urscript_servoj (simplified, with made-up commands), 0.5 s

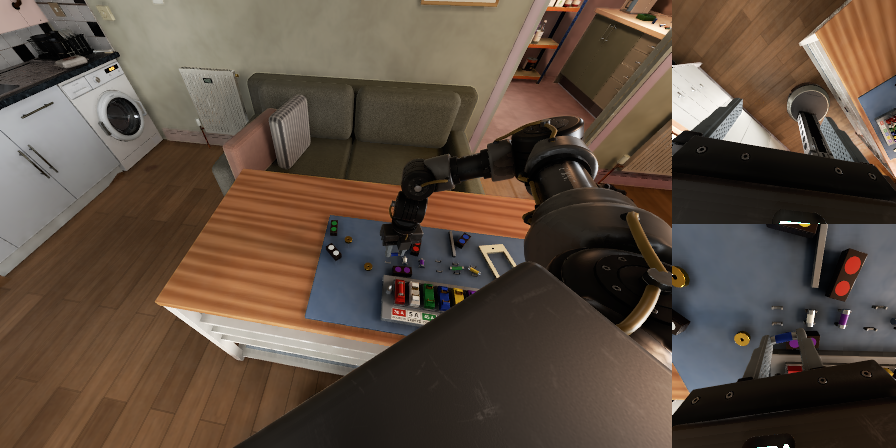R joints 78 59 -111 107 -62 -15 -21, 413 -413 79, 0 0 -100, -40 -92 0, 34. L joints -20 147 26 92 -79 51 122, 463 432 568, 0 0 -100, 0 -100 0, 110. Torso joints 867. Base. Head -29 50. Camera 118 -37 739, 57 -31 -76, -48 -88 0
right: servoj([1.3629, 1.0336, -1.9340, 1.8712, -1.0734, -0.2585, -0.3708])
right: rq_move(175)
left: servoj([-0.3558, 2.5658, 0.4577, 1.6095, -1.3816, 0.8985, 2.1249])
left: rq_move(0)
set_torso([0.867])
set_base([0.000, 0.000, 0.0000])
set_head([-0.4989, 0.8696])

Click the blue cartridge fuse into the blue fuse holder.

right: servoj([1.3660, 1.1567, -1.9637, 2.0336, -1.0675, -0.3259, -0.7429])
right: rq_move(197)
left: servoj([-0.3557, 2.5660, 0.4583, 1.6099, -1.3816, 0.8983, 2.1257])
